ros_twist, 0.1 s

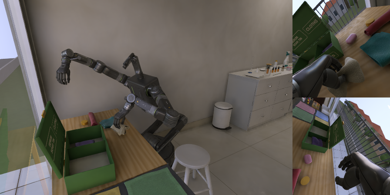R 694 -132 1074, 0 0 -100, 68 74 0, 28, tips 15 26 124, 21 68 126, 4 68 125, -13 69 122, -28 71 109. L 457 223 779, 0 0 -100, -98 19 0, 12, tips 17 -39 122, 21 -67 125, 4 -66 125, -13 -64 122, -28 -64 109. Base. Camera 978 1249 1419, -56 -75 -35, -80 60 -1

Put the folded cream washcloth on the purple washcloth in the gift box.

right_twist: {linear: {x: 0.000, y: 0.000, z: 0.000}, angular: {x: 0.00, y: 0.00, z: 0.00}}
right_gripper: {position: 0.028}
right_thumb: {thumb_x: 0.000, thumb_y: 0.000, thumb_z: 0.000}
right_index: {index_x: 0.000, index_y: 0.000, index_z: 0.000}
right_middle: {middle_x: 0.000, middle_y: 0.000, middle_z: 0.000}
right_ring: {ring_x: 0.000, ring_y: 0.000, ring_z: 0.000}
right_little: {little_x: 0.000, little_y: 0.000, little_z: 0.000}
left_twist: {linear: {x: 0.000, y: 0.000, z: 0.000}, angular: {x: 0.00, y: 0.00, z: 0.00}}
left_gripper: {position: 0.000}
left_thumb: {thumb_x: -0.001, thumb_y: -0.009, thumb_z: 0.002}
left_index: {index_x: 0.000, index_y: 0.000, index_z: 0.000}
left_middle: {middle_x: 0.000, middle_y: 0.000, middle_z: 0.000}
left_ring: {ring_x: 0.006, ring_y: 0.016, ring_z: -0.007}
left_little: {little_x: 0.000, little_y: 0.010, little_z: 0.000}
cmd_vel: {linear: {x: 0.000, y: 0.000}, angular: {z: 0.00}}
